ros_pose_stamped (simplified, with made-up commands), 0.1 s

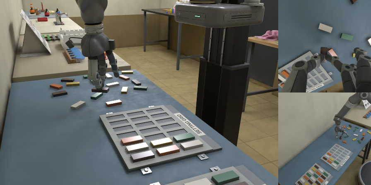R 600 114 105, -6 -3 -100, -65 -75 6, 1, tips 0 -13 175, 30 100 175, 0 11 178, -30 99 175. Base. Camera 900 965 419, -44 -82 -37, -88 47 0
pose: {position: {x: 0.5999, y: 0.1139, z: 0.1053}, orientation: {x: 0.936, y: -0.350, z: -0.023, w: 0.023}}
gripper: {position: 0.0011}
thumb: {thumb_x: 0.0000, thumb_y: -0.0130, thumb_z: 0.1755}
index: {index_x: 0.0303, index_y: 0.0996, index_z: 0.1747}
middle: {middle_x: 0.0000, middle_y: 0.0114, middle_z: 0.1783}
ring: {ring_x: -0.0303, ring_y: 0.0993, ring_z: 0.1749}
base: {forward: 0.0000, left: 0.0000, turn_left: 0.000}

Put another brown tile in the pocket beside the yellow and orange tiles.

pose: {position: {x: 0.5879, y: 0.1649, z: 0.1046}, orientation: {x: 0.953, y: -0.300, z: -0.024, w: 0.025}}
gripper: {position: 0.0005}
thumb: {thumb_x: 0.0000, thumb_y: -0.0061, thumb_z: 0.1723}
index: {index_x: 0.0303, index_y: 0.0994, index_z: 0.1749}
middle: {middle_x: 0.0000, middle_y: -0.0009, middle_z: 0.1729}
ring: {ring_x: -0.0303, ring_y: 0.0990, ring_z: 0.1751}
base: {forward: 0.0001, left: 0.0000, turn_left: 0.000}
